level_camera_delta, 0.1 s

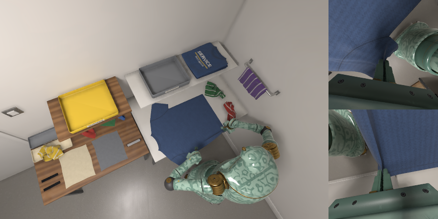R 713 1577 479, -1 100 1, -46 -1 89, 4. L 356 1575 191, 1 100 0, 86 0 -52, 4. Base. Camera 2344, 7 92 39, 100 -7 0

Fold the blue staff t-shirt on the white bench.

R504501493499500500497 L502500494500500500498
